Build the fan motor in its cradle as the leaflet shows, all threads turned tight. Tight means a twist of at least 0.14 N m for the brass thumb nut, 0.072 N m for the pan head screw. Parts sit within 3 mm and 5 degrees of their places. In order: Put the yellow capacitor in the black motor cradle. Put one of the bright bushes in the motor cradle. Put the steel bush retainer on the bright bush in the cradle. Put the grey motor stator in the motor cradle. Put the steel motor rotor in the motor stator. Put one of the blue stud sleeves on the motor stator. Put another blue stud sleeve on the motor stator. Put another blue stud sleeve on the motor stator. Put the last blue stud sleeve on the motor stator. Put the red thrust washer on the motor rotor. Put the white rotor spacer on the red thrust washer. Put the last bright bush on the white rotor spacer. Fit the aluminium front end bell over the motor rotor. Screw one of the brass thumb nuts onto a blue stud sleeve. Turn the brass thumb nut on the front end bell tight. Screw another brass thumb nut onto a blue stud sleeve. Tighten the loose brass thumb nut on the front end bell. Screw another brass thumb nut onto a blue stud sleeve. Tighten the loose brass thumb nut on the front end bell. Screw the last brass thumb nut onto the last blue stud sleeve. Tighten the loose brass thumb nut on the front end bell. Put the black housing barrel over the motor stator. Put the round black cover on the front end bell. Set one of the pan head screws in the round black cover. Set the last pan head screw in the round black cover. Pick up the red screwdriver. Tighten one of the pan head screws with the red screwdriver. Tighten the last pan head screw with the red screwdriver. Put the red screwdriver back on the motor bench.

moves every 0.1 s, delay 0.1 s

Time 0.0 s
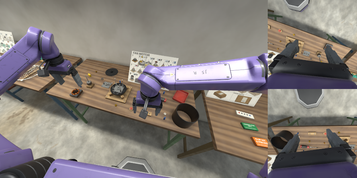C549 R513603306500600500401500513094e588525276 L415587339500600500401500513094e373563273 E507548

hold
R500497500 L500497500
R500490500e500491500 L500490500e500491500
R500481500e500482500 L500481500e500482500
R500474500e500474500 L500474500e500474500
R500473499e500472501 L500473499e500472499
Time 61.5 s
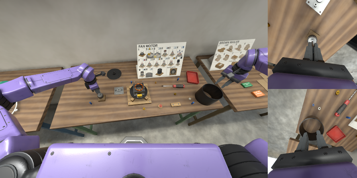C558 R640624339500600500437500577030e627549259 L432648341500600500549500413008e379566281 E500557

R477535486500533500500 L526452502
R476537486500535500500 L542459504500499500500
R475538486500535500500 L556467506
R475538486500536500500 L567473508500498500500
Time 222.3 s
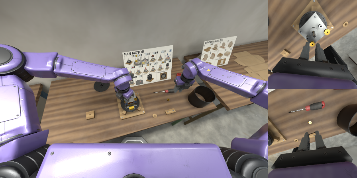C558 R573635335500600500600500509023e625565271 L486631315501600499585499447023e409545301 E500557

L500500499500422500500
L500499500500422500500
L500500500500422500500
L499500500499422500500e499507501
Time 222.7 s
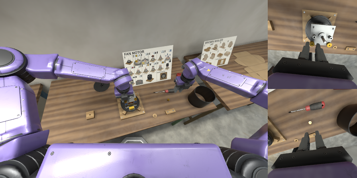C558 R573635335500600500600500509023e625565271 L486631315501600500597499525023e408547301 E500557

L500500500499422500500
L500500500499422500500
L500505500499424500500
L499514500500427501500
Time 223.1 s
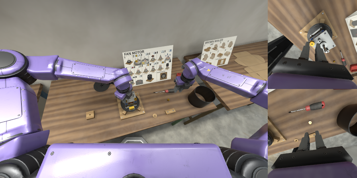C558 R573635335500600500600500509023e625565271 L486631315501600500547500588023e407549301 E500557

L500518500500441500500
L500515500500461500500
hold
L500503500
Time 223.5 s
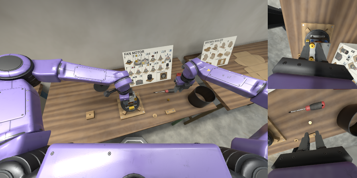C558 R573635335500600500600500509023e625565271 L486635315501600500483500598023e407554302 E500557

hold
hold
hold
L500500500500500500477
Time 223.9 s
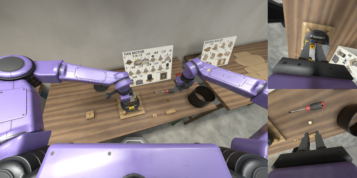C558 R573635335500600500600500509023e625565271 L486636315501600500476500597023e406554303 E500557

hold
hold
hold
L500500500500513500500
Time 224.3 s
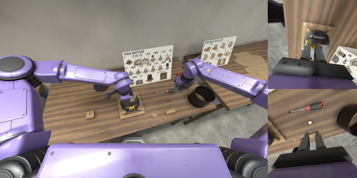C558 R573635335500600500600500509023e625565271 L486636315501600500476500597018e406554303 E500557

L500500500500536500500
L500500500500558500500
L500500500501573500500
L499500501501579500500
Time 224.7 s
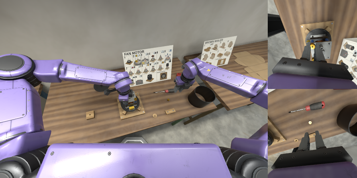C558 R573635335500600500600500509023e625565271 L486636315501600499512501599017e407553303 E500557

L500500501501581500500
L500500501501582500500
L500500501501582500500
L500500501502582500500
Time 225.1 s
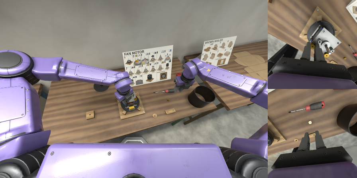C558 R573635335500600500600500509023e625565271 L486636315500600499583500556017e409550303 E500557

L500500501501582499500
L500500501501583499500
L500499501501583499500
L500499501501583499500
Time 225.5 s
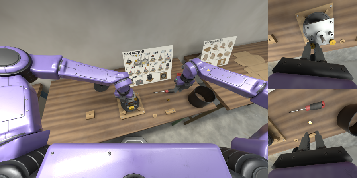C558 R573635335500600500600500509023e625565271 L485636315500600500596500474017e410547302 E500557

L501499501501582499500
L501499501501582499500
L501499501501582499500
L501499501501583499500
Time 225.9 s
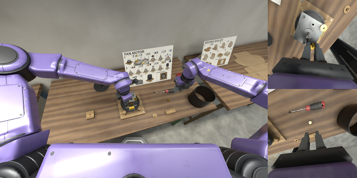C558 R573635335500600500600500509023e625565271 L486636315501600500543499410017e411545302 E500557

L501499501501583499500
L501499501501583500500
L501499501501582499500
L501499500501582499500
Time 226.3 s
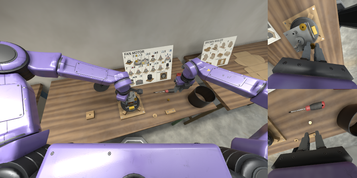C558 R573635335500600500600500509023e625565271 L486636315501600499458500409017e412543301 E500557

L501499500501582499500
L501499500501582499500
L501499500501583500500
L501499500501583500500
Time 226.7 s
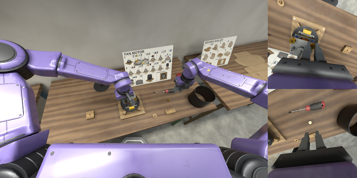C558 R573635335500600500600500509023e625565271 L486636315501600499404501472017e413541301 E500557

L501499500501583500500
L500499500501569499500
L500499500501546499500
hold
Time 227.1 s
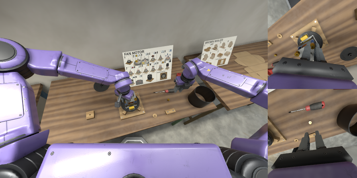C558 R573635335500600500600500509023e625565271 L486636315501600499414501551017e414540301 E500557

hold
L500499500500503500500
hold
hold
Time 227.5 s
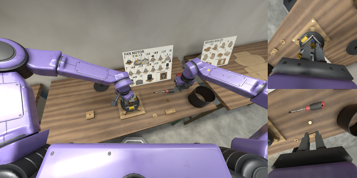C558 R573635335500600500600500509023e625565271 L486636315501600500422501562017e413540301 E500557

hold
L500499500500500500510
L500499500500500500506
hold
hold
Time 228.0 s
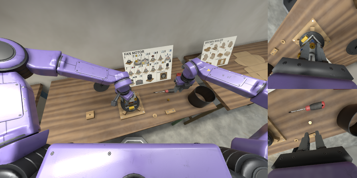C558 R573635335500600500600500509023e625565271 L486636315501600500422501562023e413540301 E500557

R499506500500493500513 L500496500500490500500
R498517501500480500500 L500487500500471500500
R497529501500466500500 L500483500500451500500e497491494
R497539502500454500500 L500486500499436500500
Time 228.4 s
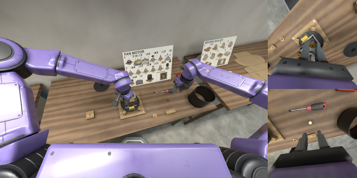C558 R573638335500600500598500519036e625565271 L486634315501600500413501550023e413540300 E500557

R496545502500448500500 L500493500499428500500
R496548502500444501500 L500497500499425500500
R495548502500443501500 L500499500499423500500
R495549501500442501500 L500500500499423500500
